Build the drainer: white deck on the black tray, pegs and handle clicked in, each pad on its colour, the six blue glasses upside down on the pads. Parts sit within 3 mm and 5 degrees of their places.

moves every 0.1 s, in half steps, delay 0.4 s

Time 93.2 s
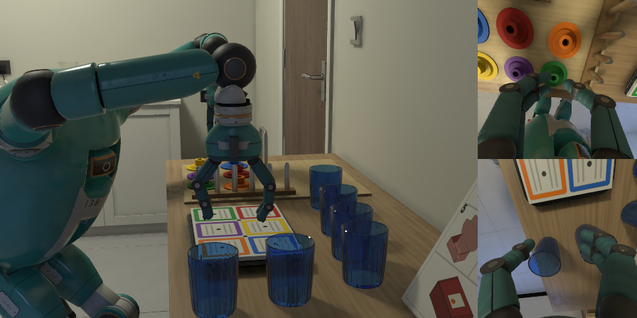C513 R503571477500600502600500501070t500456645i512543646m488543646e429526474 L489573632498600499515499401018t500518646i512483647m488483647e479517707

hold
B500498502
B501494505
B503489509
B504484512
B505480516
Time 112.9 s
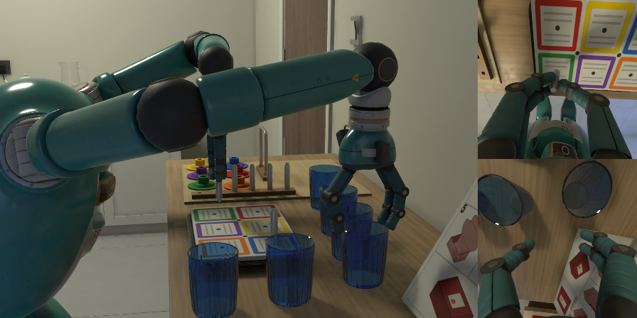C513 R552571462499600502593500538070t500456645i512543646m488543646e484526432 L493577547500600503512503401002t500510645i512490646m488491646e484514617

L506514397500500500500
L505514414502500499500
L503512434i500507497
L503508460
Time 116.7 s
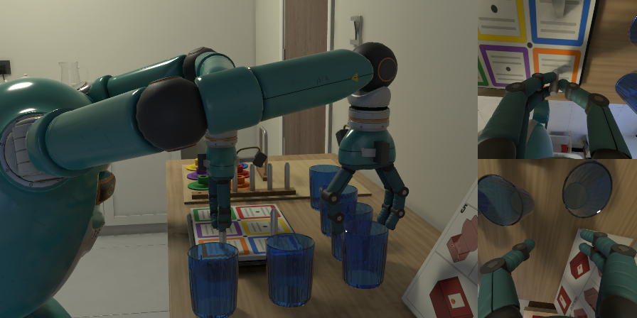C513 R552571462499600502593500538070t500456645i512543646m488543646e484526432 L496588504499600503513503401000t500509644i512491646m488491645e485522577

hold
L501514502
L501516502
L503516501
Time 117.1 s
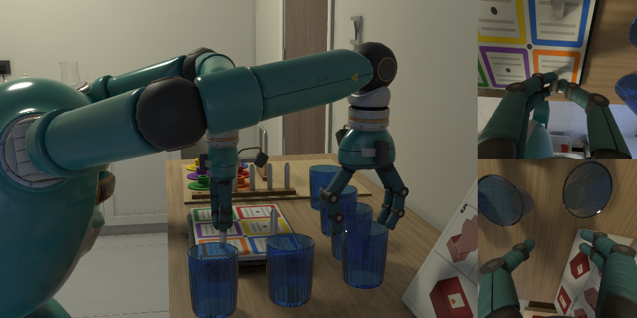C513 R552571462499600502593500538070t500456645i512543646m488543646e484526432 L496588504499600503513503401000t500509644i512491646m488491645e485522577

L498516501
L494516502
L496516500
L500516500
L503516501
L504518502
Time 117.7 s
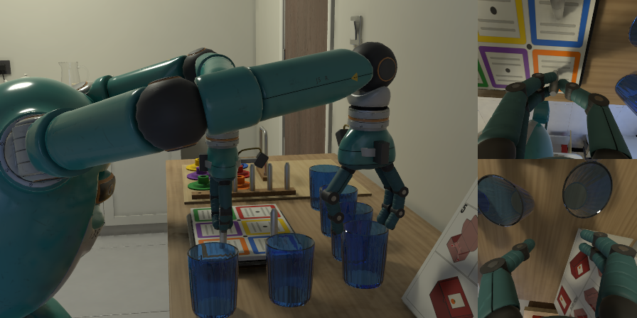C513 R552571462499600502593500538070t500456645i512543646m488543646e484526432 L496588504499600503513503401000t500509644i512491645m488492645e485522577

L501518502
L498518501
L498516501
hold
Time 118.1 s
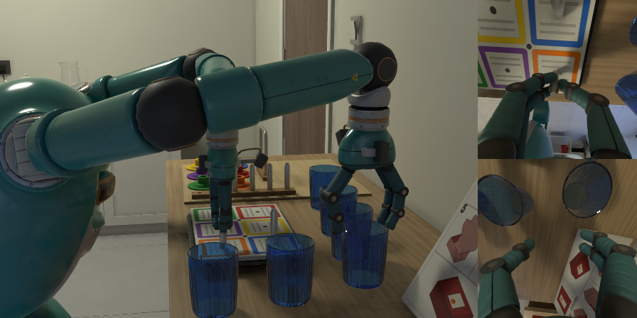C513 R552571462499600502593500538070t500456645i512543646m488543646e484526432 L496588504499600503512503401000t500508644i512491645m488492645e485523577

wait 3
L498516501t500493497i500504499m500504499
L498518501t500500499i500499500m500499500
Lt500507501i500493501m500493501
L499516503t500509502i500491502m500491502
L499500503t500509501i500491501m500492501
L499480503t500505501
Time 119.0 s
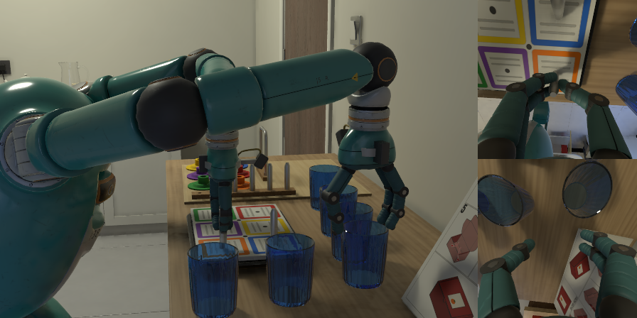C513 R552571462499600502593500538070t500456645i512543646m488543646e484526432 L496589504499600503512503401000t500509644i512492645m488492645e485523577

L499460503t500502500i500498500m500498500
L499448506
L501442513i500501500
L502440525
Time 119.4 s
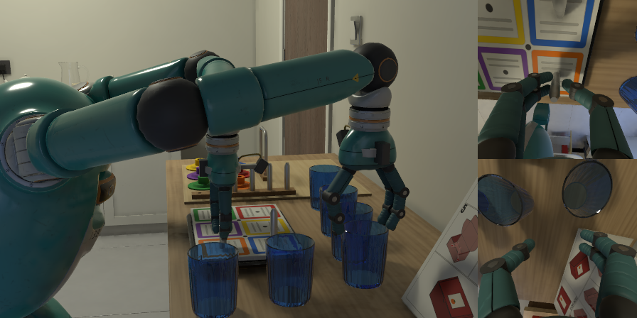C513 R552571462499600502593500538070t500456645i512543646m488543646e484526432 L496591505499600503512503401016t500517646i512484646m488484646e486524577

L503450550
L504462573
L505478594498500501500e504478597
L504488608
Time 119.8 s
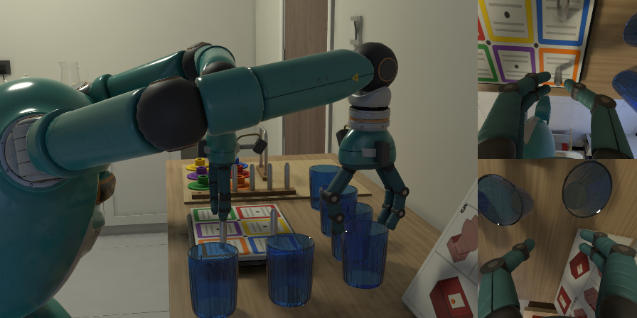C513 R552571462499600502593500538070t500456645i512543646m488543646e484526432 L496579507499600503513503401020t500519646i512482646m488482646e484517580

L505492613499500498500
L505496613
L507500612
L508502613
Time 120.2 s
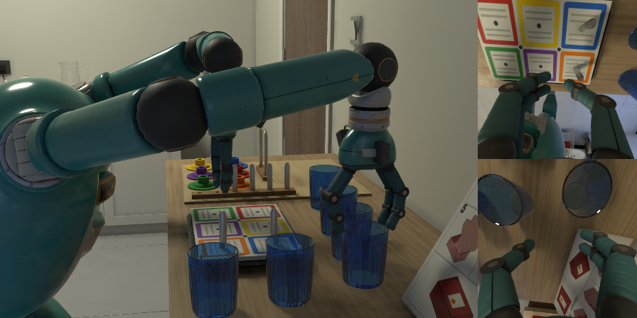C513 R552572462499600502593500538070t500456645i512543646m488543646e484526432 L497572524499600502512502401019t500519646i512482646m488482646e485512600

L506504614500502500500e468508603
L505508613e460508601
L505510613e455514597
L505514613e451518590
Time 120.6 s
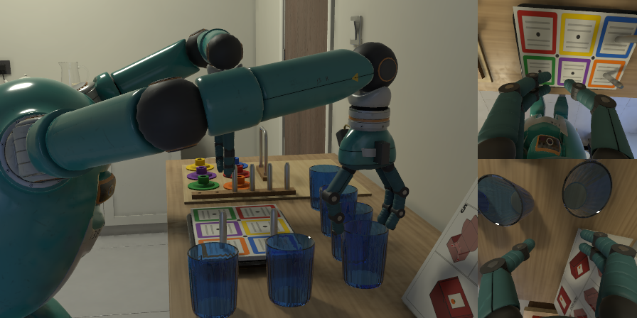C513 R552571462499600502593500538070t500456645i512543646m488543646e484526432 L498571548500600501512501401019t500519646i512482646m488482646e482514624

L507516612500500500500e444520587
L506518610e440520581
L505520606
L505522598
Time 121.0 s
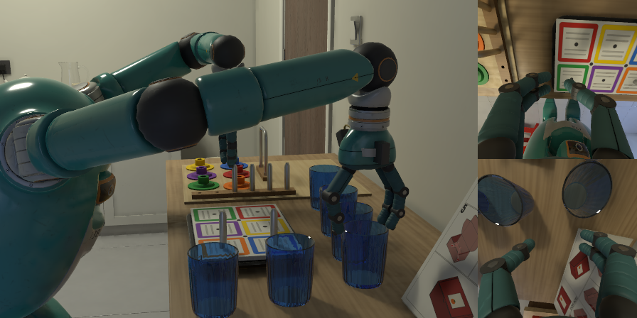C513 R552571462499600502593500538070t500456645i512543646m488543646e484526432 L499572572500600501511501401019t500519646i512482646m488482646e472516645

L504518578
L502514556
L501508532
hold
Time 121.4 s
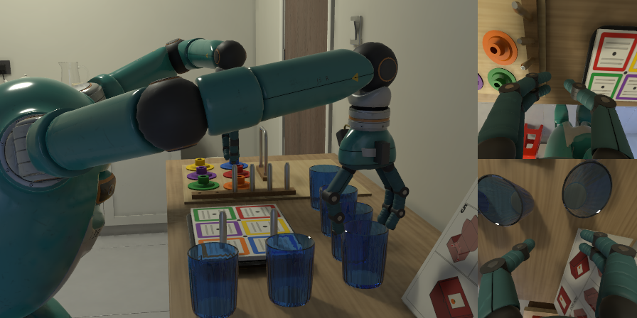C513 R552571462499600502593500538070t500456645i512543646m488543646e484526432 L500577596500600500512500401019t500519646i512482646m488482646e459521661

L501500502
hold
hold
L500500500499500498500
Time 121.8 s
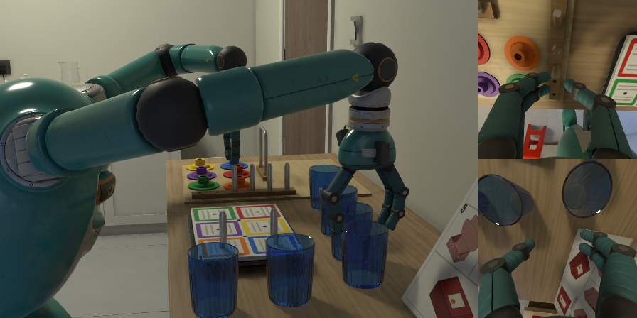C513 R552571462499600502593500538070t500456645i512543646m488543646e484526432 L500579606500600500511500401019t500519646i512482646m488482646e454523665

hold
hold
hold
L500504500
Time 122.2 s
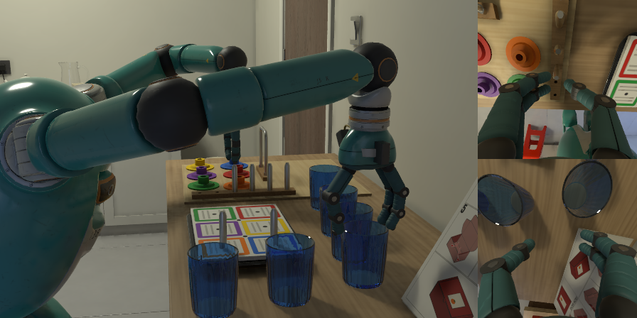C513 R552571462499600502593500538070t500456645i512543646m488543646e484526432 L501579606500600500511500401019t500519646i512482646m488482646e454523665

L502510499
L502520499
L502530499t500496500i500504500m500504500
L502532499t500495500
L500530500t500495500i500504500m500504500
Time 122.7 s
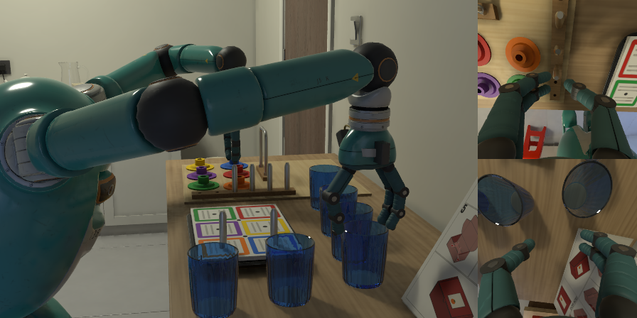C513 R552571462499600502593500538070t500456645i512543646m488543646e484526432 L501580606500600500511500401019t500519646i512482646m488482646e454523665

L500522500t500495500i500505500m500505500
L500512500t500495500
L500506500t500495500i500505500m500505500
Lt500499500i500505500m500501500
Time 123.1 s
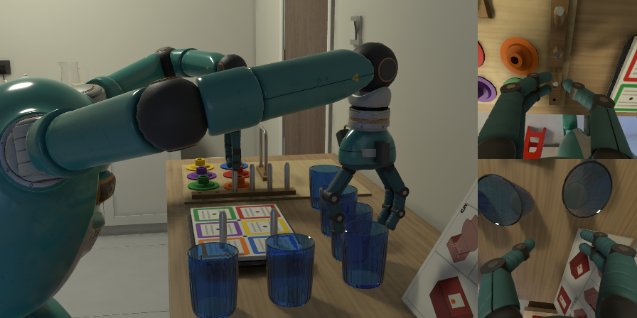C513 R552571462499600502593500538070t500456645i512543646m488543646e484526432 L501586606500600500511500401013t500515646i512486646m488485646e455526666

Lt500497498i500501499m500502499
Lt500494497i500503498m500504498
L500496500t500490495i500505497m500506497
L500490500t500491497
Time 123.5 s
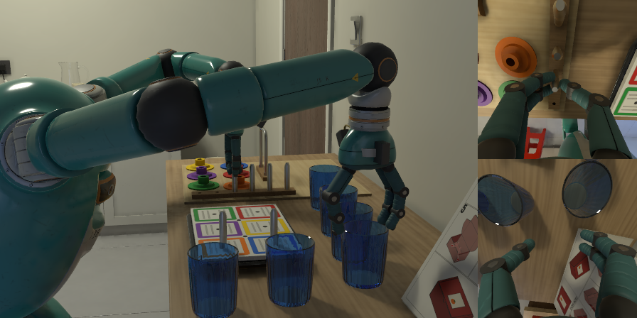C513 R552571462499600502593500538070t500456645i512543646m488543646e484526432 L501588606500600500511500401005t500511646i512490647m488489647e455526666

L501480494m500506498e501488494
L502474485t500493497e509482487
L508470464m500507497
L513470442501500502500
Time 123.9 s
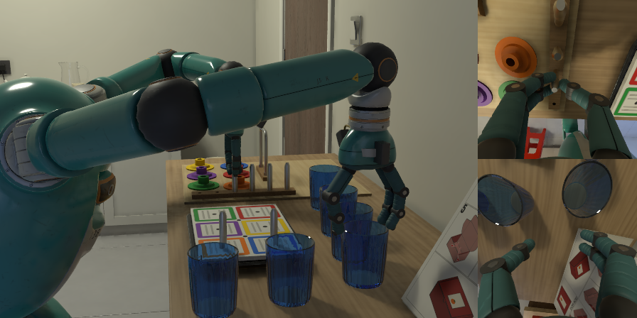C513 R552571462499600502593500538070t500456645i512543646m488543646e484526432 L501588606500600500511500401002t500509645i512491646m488489646e455526666

L519476417
L521482399503500501500
L523488391e570482413
L522492389
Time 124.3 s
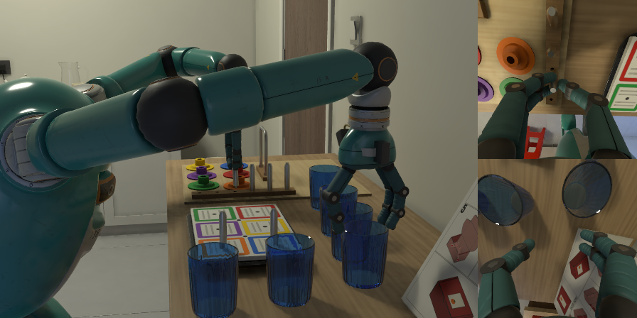C513 R552571462499600502593500538070t500456645i512543646m488543646e484526432 L502582601500600500511500401002t500509645i512491646m488489646e460523661

L522496389502500499500
L522500389
L525504390502500499500
L523508391
